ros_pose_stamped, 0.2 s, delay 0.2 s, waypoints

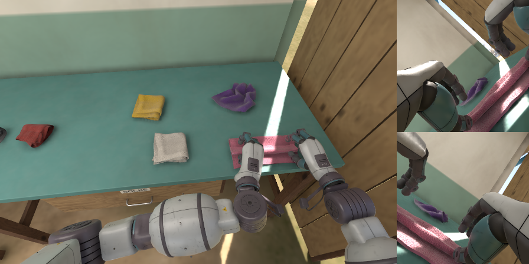R 549 -390 854, 72 0 -70, 70 6 72, 34, tips 21 31 153, 30 85 154, 6 85 155. L 551 -210 855, 71 0 -70, -67 29 -68, 34, tips 21 -31 153, 30 -85 155, 6 -85 154. Base. Head -6 52. Camera 184 -8 1450, 62 -6 -78, -10 -99 0
right_pose: {position: {x: 0.5490, y: -0.3904, z: 0.8542}, orientation: {x: 0.633, y: 0.669, z: 0.267, w: 0.284}}
right_gripper: {position: 0.0337}
right_thumb: {thumb_x: 0.0214, thumb_y: 0.0308, thumb_z: 0.1532}
right_index: {index_x: 0.0297, index_y: 0.0847, index_z: 0.1543}
right_middle: {middle_x: 0.0055, middle_y: 0.0850, middle_z: 0.1546}
left_pose: {position: {x: 0.5508, y: -0.2096, z: 0.8547}, orientation: {x: -0.549, y: 0.741, z: -0.232, w: 0.310}}
left_gripper: {position: 0.0339}
left_thumb: {thumb_x: 0.0211, thumb_y: -0.0309, thumb_z: 0.1530}
left_index: {index_x: 0.0296, index_y: -0.0853, index_z: 0.1549}
left_middle: {middle_x: 0.0057, middle_y: -0.0851, middle_z: 0.1545}
base: {forward: 0.0000, left: 0.0000, turn_left: 0.000}
head: {pan: -0.101, tilt: 0.901}

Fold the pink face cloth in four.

right_pose: {position: {x: 0.5437, y: -0.3899, z: 0.8571}, orientation: {x: 0.636, y: 0.670, z: 0.264, w: 0.277}}
right_gripper: {position: 0.0340}
right_thumb: {thumb_x: 0.0215, thumb_y: 0.0313, thumb_z: 0.1530}
right_index: {index_x: 0.0297, index_y: 0.0847, index_z: 0.1544}
right_middle: {middle_x: 0.0055, middle_y: 0.0850, middle_z: 0.1547}
left_pose: {position: {x: 0.5458, y: -0.2099, z: 0.8570}, orientation: {x: -0.550, y: 0.743, z: -0.227, w: 0.305}}
left_gripper: {position: 0.0338}
left_thumb: {thumb_x: 0.0215, thumb_y: -0.0310, thumb_z: 0.1530}
left_index: {index_x: 0.0296, index_y: -0.0841, index_z: 0.1544}
left_middle: {middle_x: 0.0058, middle_y: -0.0850, middle_z: 0.1546}
base: {forward: 0.0004, left: 0.0001, turn_left: 0.000}
head: {pan: -0.100, tilt: 0.900}
